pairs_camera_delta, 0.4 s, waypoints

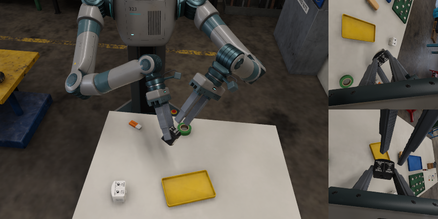R 21 89 932, 27 96 7, -28 15 -95, 59. L 65 37 896, -56 78 28, -66 -21 -72, 37. Camera 888, 3 -70 -71

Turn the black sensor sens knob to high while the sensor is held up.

R: position x=+0 y=+0 z=+0 grip=-10 | L: position x=-21 y=+29 z=+11 rotation rx=+0.1 ry=+0.0 rz=+0.1 grip=-21
